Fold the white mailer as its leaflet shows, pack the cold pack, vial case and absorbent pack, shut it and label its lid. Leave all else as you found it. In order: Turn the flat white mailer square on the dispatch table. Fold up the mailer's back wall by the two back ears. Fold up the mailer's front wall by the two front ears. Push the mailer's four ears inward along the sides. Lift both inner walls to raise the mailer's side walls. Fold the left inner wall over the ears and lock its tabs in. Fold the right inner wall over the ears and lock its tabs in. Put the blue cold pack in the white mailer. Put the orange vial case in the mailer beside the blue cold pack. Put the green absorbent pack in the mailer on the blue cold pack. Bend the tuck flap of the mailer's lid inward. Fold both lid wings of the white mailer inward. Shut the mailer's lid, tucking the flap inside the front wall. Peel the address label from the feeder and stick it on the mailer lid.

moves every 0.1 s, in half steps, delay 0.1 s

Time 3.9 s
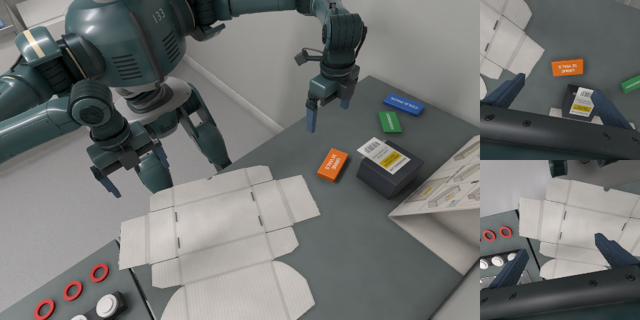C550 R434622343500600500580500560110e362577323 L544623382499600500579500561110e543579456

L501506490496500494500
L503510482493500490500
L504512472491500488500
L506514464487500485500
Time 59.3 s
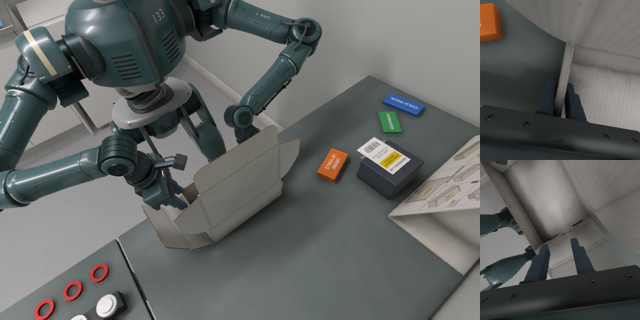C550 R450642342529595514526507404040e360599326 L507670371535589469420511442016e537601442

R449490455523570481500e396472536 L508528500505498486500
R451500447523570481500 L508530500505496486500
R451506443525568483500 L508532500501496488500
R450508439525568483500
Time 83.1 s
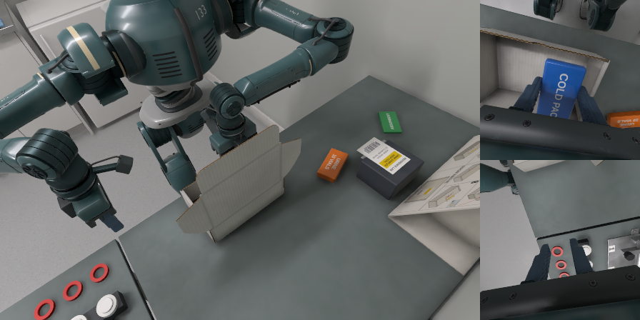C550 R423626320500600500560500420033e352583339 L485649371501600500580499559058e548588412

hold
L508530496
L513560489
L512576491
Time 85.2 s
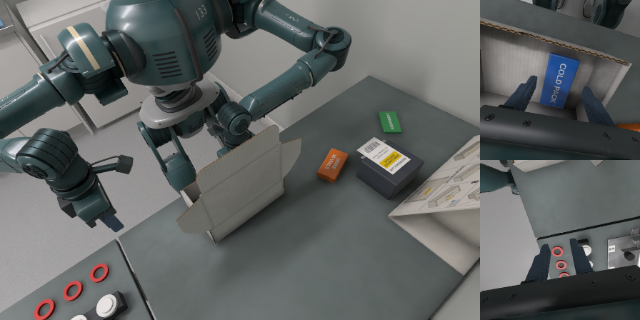C550 R423626320500600500560500420033e352583339 L488658370500600499578500563074e548594413

L566454562500442502500
L585482581500428502500
L593492585502422500500
L600498572502420500500
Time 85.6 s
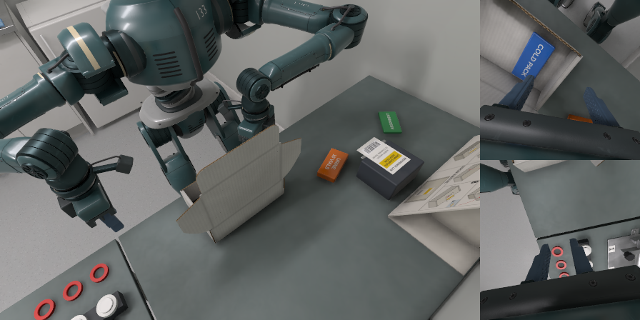C550 R423626320500600500560500420033e352583339 L502648383500600499544501590083e560588427

L606500558502420502500
L614500539500422502500
L619500521500422500500
L618502505502422500500
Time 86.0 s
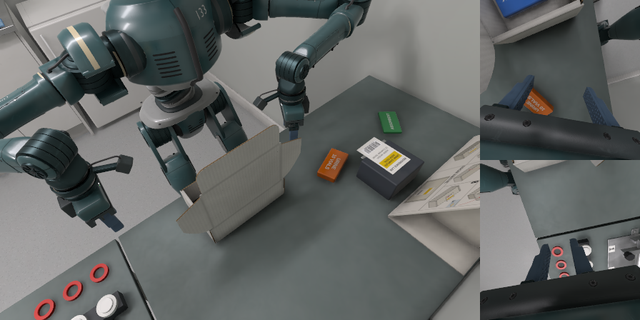C550 R423626320500600500560500420033e352583339 L526647394499600499486501599083e570588453

L614506491502422500500
L605514474500426500500e501498514
L588526459500432500500e499500486
L559534450500442498500e496512462
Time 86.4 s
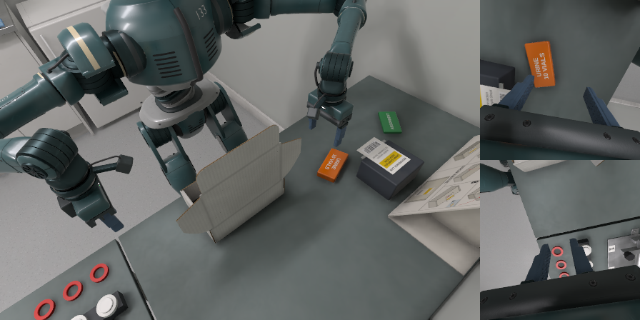C550 R423626320500600500560500420033e352583339 L549650391499600500435500576083e571587463

L531536450500456498500
L510524467500476500500
L501508488
L500500498
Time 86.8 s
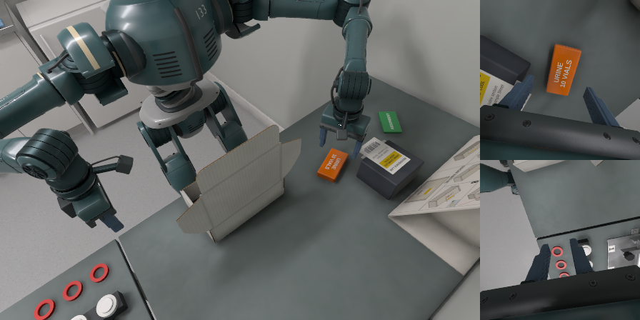C550 R423626320500600500560500420033e352583339 L555656383499600501417499555083e570590456

hold
L498504498500500498496
L494528498
L490554499500500500496
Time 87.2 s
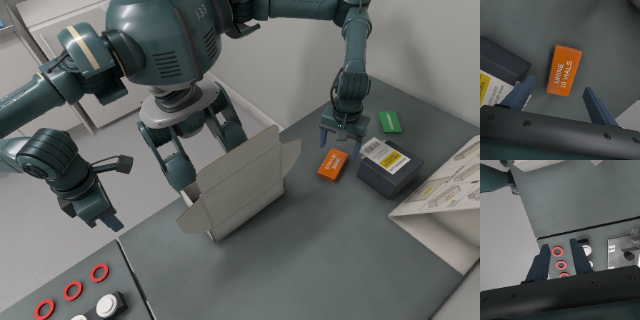C550 R423626320500600500560500420033e352583339 L555656382500600500417500555079e570590456

L490564499500500502496
L494560496
L498554498
L500546500
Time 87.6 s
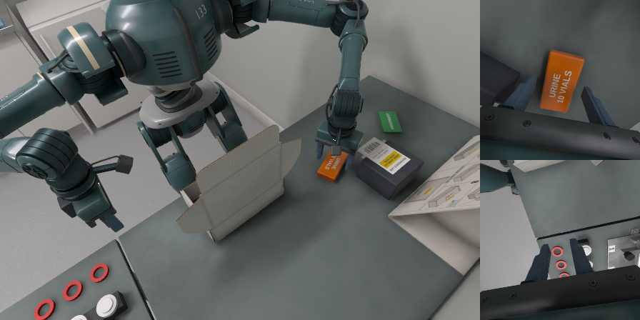C550 R423626320500600500560500420033e352583339 L553669382500600501417499555075e569595454

L500528500
hold
L500500500498500498500
L500498500498500498496
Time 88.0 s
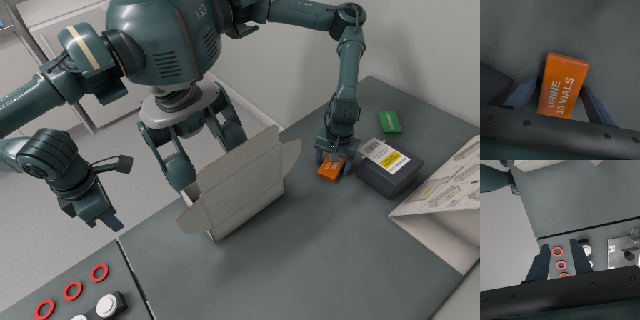C550 R423626320500600500560500420033e352583339 L553674382500600500417500555075e568598453

L500498500500500500500
L500498500500500500496
hold
L500500500500500500496
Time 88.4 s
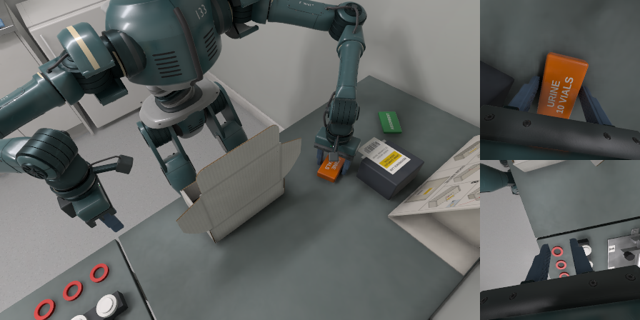C550 R423626320500600500560500420033e352583339 L553674382500600500417500555067e568598453

hold
L500500500500500500496
L500500500
L500500500500500500496
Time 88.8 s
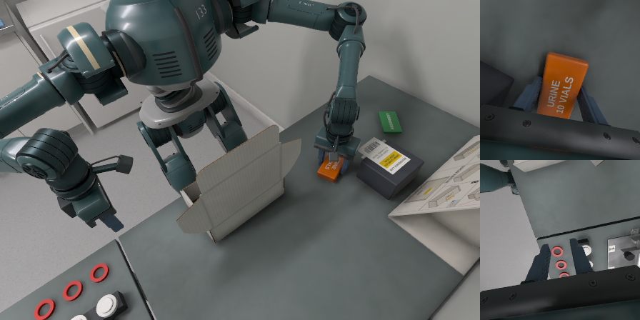C550 R423626320500600500560500420033e352583339 L553674382500600500417500555059e568598453

hold
L500500500500500500496
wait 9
L498470502500502500500
L499436510500508500500
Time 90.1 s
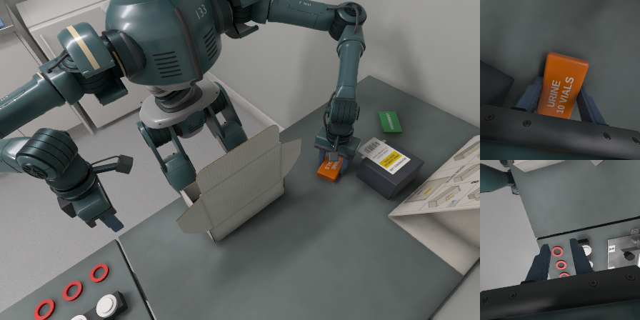C550 R423626320500600500560500420033e352583339 L553674382500600500417500555055e568598453

L494408528500528500500
L483400549502548500500
L455412551502562500500e508458538
L424436542502566500500e505470520
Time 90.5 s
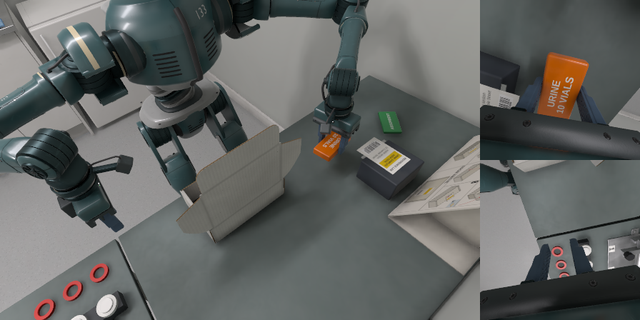C550 R423626320500600500560500420033e352583339 L550654389500600499433501574055e571591460

L395464528502566500500e501486488
L379486515502566500500e497498456
L374496497502564500500e489500420
L377500479500562500500
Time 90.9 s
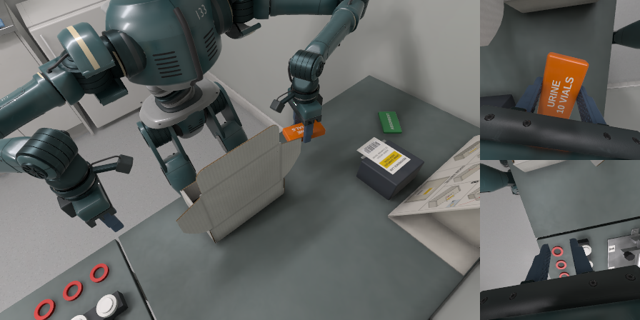C550 R423626320500600500560500420033e352583339 L528648394501600500476500597055e571587458

L381502459500562502500
L388504442500562502500
L398502426500560500500
L403502417500558500500
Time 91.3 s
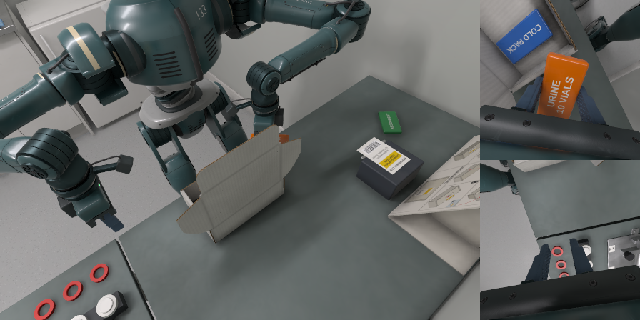C550 R423626320500600500560500420033e352583339 L503648385500600500522500597055e564588434

L407502413498556500500
L409502413498556500500
L411502415498556500500
L417500421500552500500
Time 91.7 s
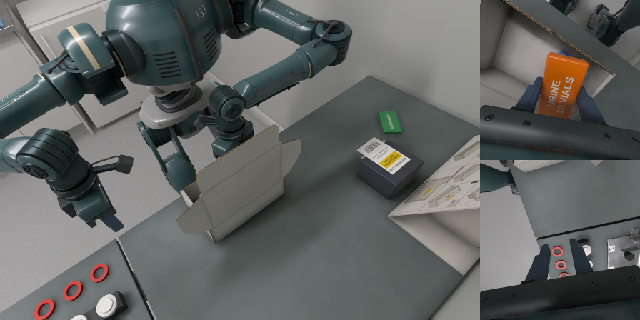C550 R423626320500600500560500420033e352583339 L483648366501600500561499579055e547589411

L436500440498540502500
L458500458498526502500
L481500477498512500500
hold
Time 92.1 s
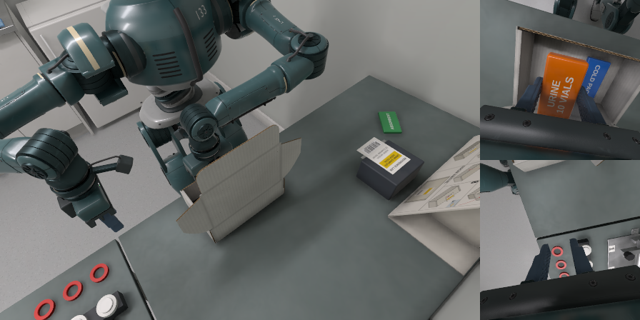C550 R423626320500600500560500420033e352583339 L470649355500600500580500561055e532589400

L502500500500500500500
hold
L502506498
L506530494
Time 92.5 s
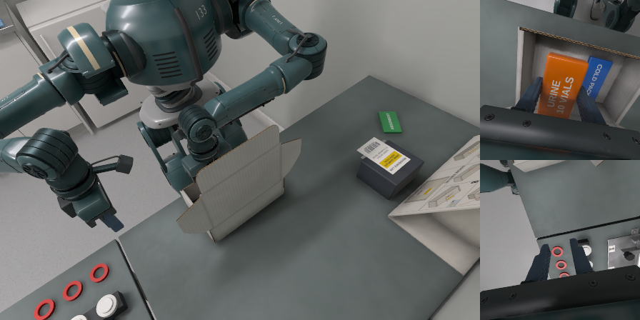C550 R423626320500600500560500420033e352583339 L470649355500600500580500560055e531589399

L509558489
L508574492
L504578496
L502568498
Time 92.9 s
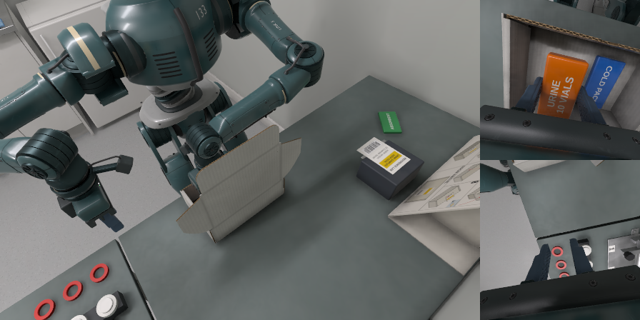C550 R423626320500600500560500420033e352583339 L472661353500600500580500560055e530594399

L500554500
L500538500
L500526500
L500512500
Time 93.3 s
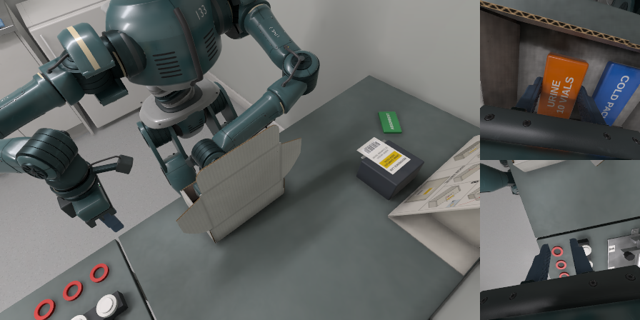C550 R423626320500600500560500420033e352583339 L472672353500600500580500560055e528600400

L500504500500500500516
hold
hold
hold
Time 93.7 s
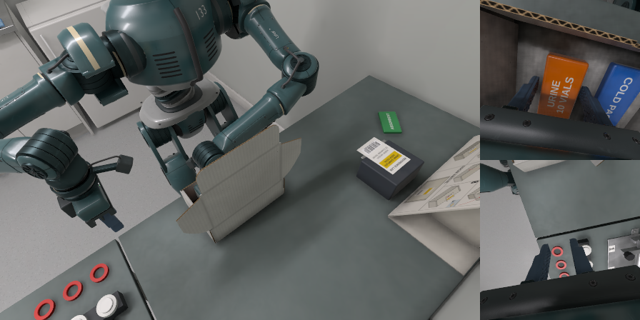C550 R423626320500600500560500420033e352583339 L472673353500600500580500560071e528601400

hold
hold
L500468500
L500434500500498500500
L502402502500496500500
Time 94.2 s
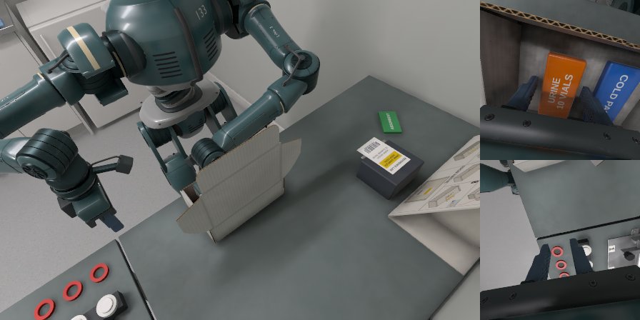C550 R423626320500600500560500420033e352583339 L472669353500600500580500560071e529600400

L511390509500490500514
L540414536500474500500
L572452566500456500500
L591480585500446502500
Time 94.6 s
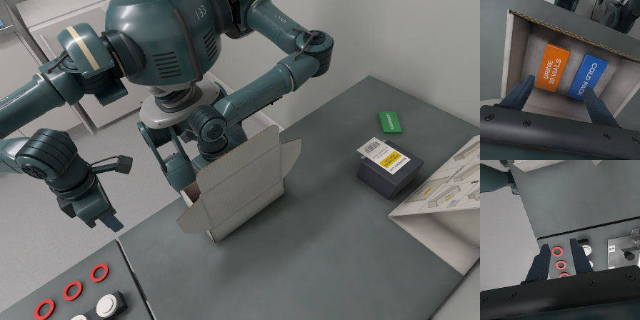C550 R423626320500600500560500420033e352583339 L478650358500600500571500571085e535589402

L597494589500442502500
L597500591502442500500
L597502591502442500500
L601502588502442500500
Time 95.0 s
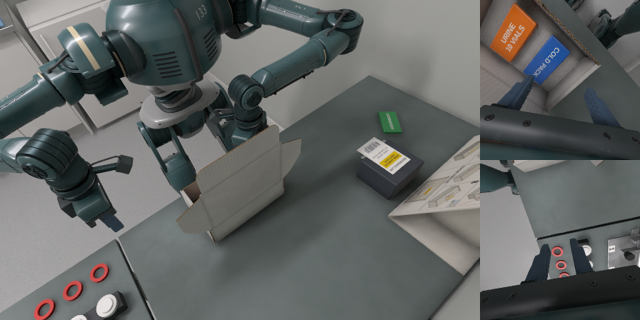C550 R423626320500600500560500420033e352583339 L498647377500600499536501593085e556588420

L605502584502442500500
L611504576502442500500
L614508568502442502500
L619510557502442502500
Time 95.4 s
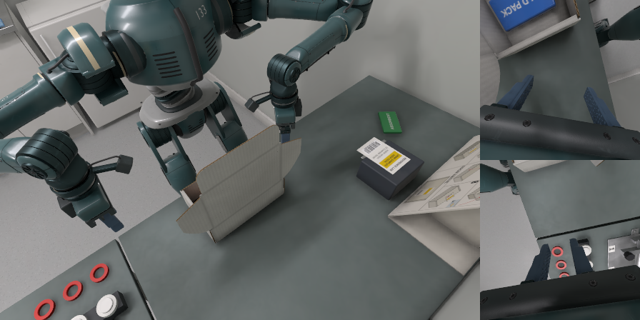C550 R423626320500600500560500420033e352583339 L521648393500600499493501600085e569587447

L623510549502444500500
L625510543500444498500
L625512541500444498500
L625512541500444500500e490490571
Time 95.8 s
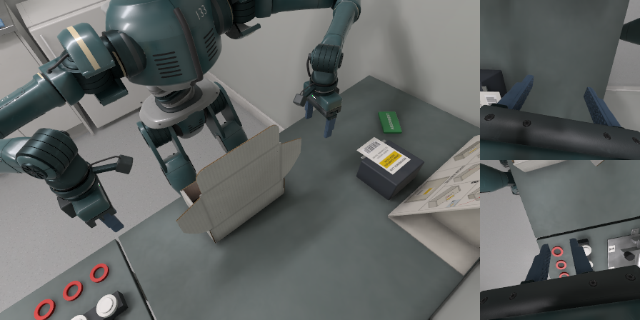C550 R423626320500600500560500420033e352583339 L547650404500600500453500588085e571587473

L625510541500444500500e489490559
L625510541500444500500e491492545
L623510541500446500500
L625510541500446498500
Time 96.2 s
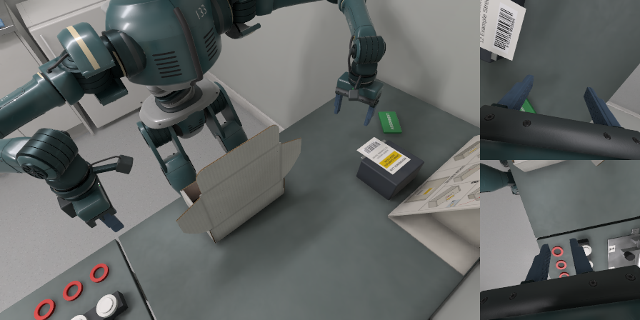C550 R423626320500600500560500420033e352583339 L574652412499600500421500561085e569585486

L623510541500444500500
L616510537500446500500
L604510534500454498500
L580508525502466498500
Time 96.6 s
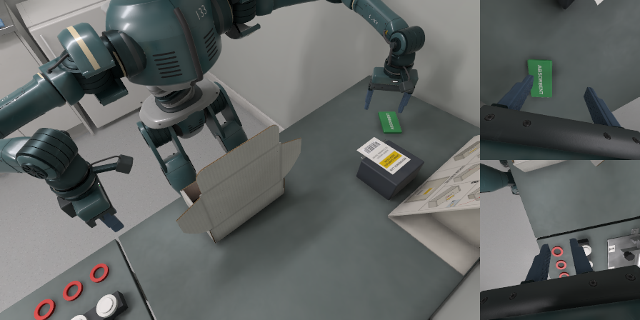C550 R423626320500600500560500420033e352583339 L600654421499600500403499525085e568586488

L551504515500478500500
L522502505500490500500
L506500502
hold
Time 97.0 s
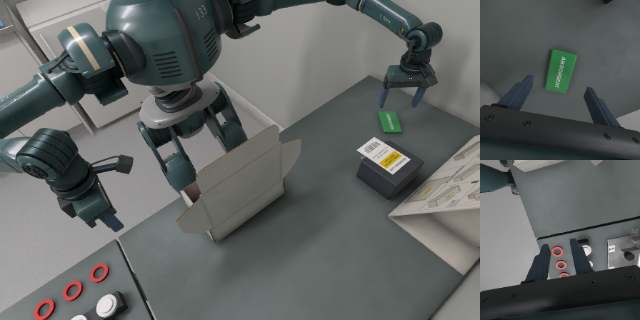C550 R423626320500600500560500420033e352583339 L609655424499600500401499511085e569586486

L500500498500500498500
L498500498
hold
hold
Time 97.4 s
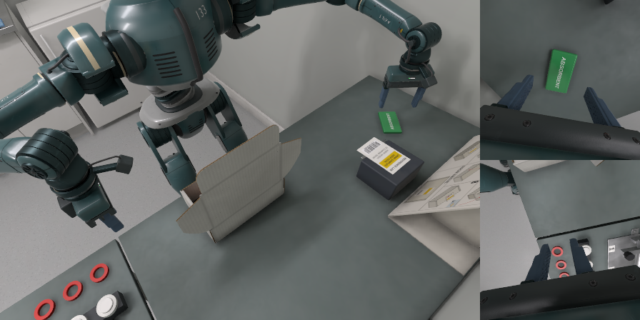C550 R423626320500600500560500420033e352583339 L609655424500600500401500511085e569586486

L500530502
L500558504500500500496
L498566504
L498558502500500500496
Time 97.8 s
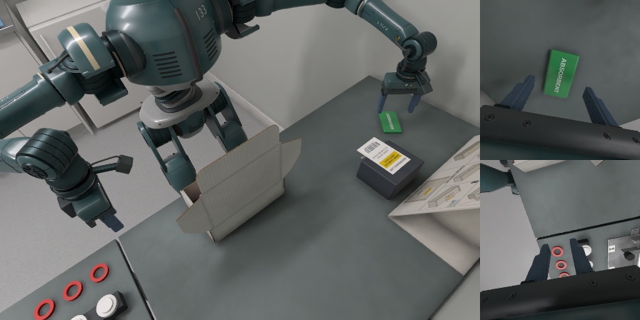C550 R423626320500600500560500420033e352583339 L609663424500600500401500511081e569588486

L500552502
L502546500
L500528500
hold
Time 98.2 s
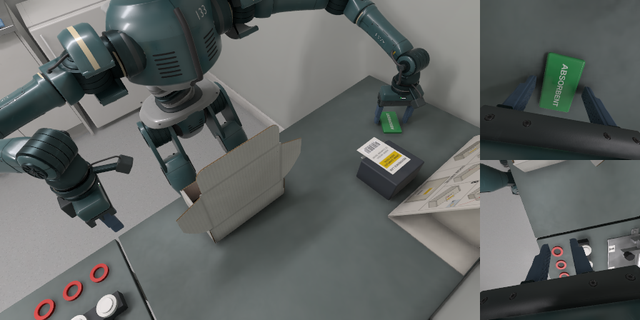C550 R423626320500600500560500420033e352583339 L609674425500600500401500511077e569592483

hold
L500500500500500500496
hold
L500500500500500500496
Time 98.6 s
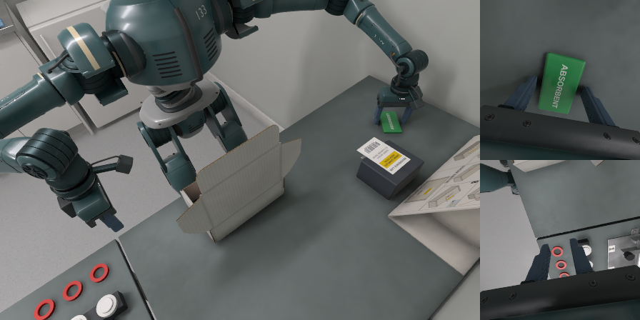C550 R423626320500600500560500420033e352583339 L609674425500600500401500511073e569592483

L500498500500500500496
L500498500500500500496
L500500500500500500496
L500500500500500500496
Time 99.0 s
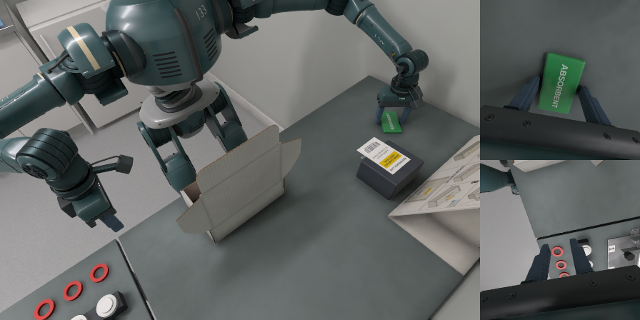C550 R423626320500600500560500420033e352583339 L609674425500600500401500511065e569592483

L500500500500500500496
L500500500500500500496
L500500500500500500496
L500500500500500500496
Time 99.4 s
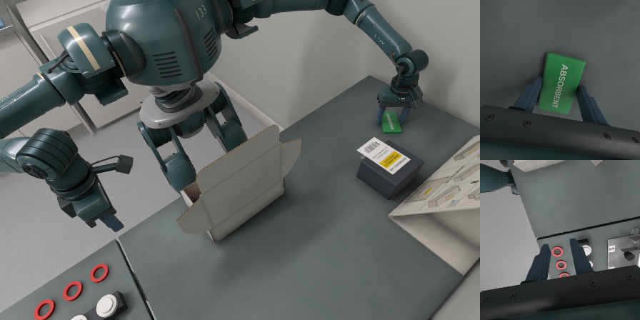C550 R423626320500600500560500420033e352583339 L609674425500600500401500511057e569592483

L500500500500500500496
hold
L500500500500500500496
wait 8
L492472496500504500500e500482508
L475446491500512500500
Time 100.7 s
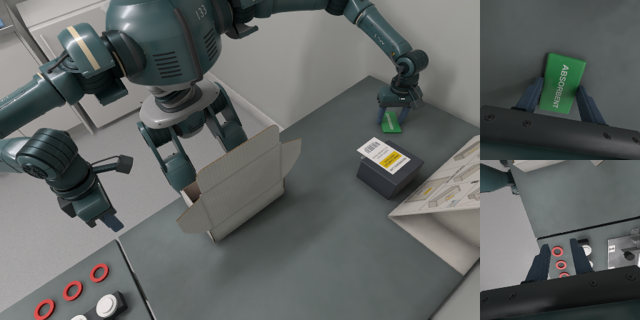C550 R423626320500600500560500420033e352583339 L608673425500600500401500511055e569592483

L437444478500534500500
L400462466500556500500
L381472459500566500500
L377474459502566500500
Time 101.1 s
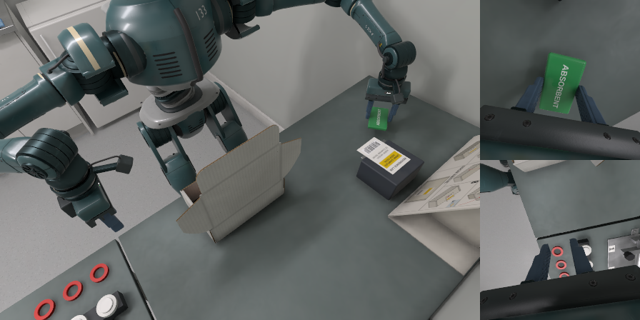C550 R423626320500600500560500420033e352583339 L593663419501600500408501540055e568588488

L375474457502566500500
L375476457500566502500
L375476457500566502500e510494461
L375474457500566502500
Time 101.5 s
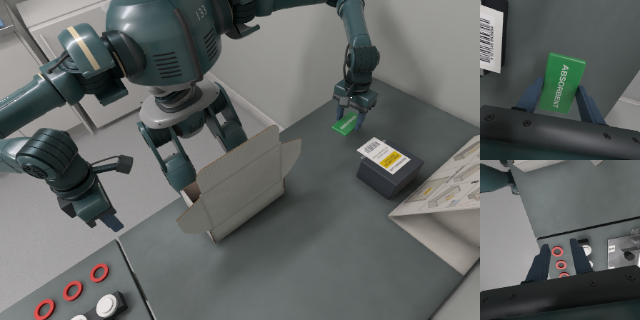C550 R423626320500600500560500420033e352583339 L566658410500600500439501579055e569587485

L377474457502566500500
L377476457500566500500
L377476457500566500500
L377476455500566502500
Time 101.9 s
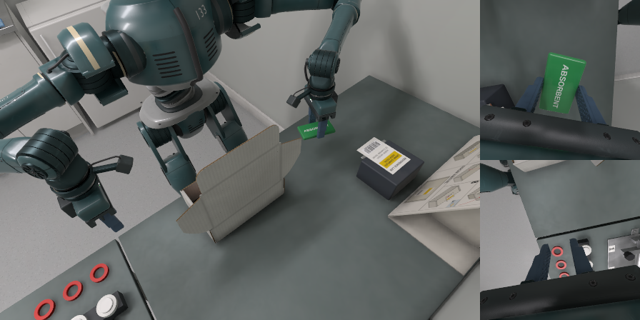C550 R423626320500600500560500420033e352583339 L540652401501600500484500599055e571587472

L381480447500566502500e489494380
L384486439500566500500
L390492428500566500500
L395496420500568500500
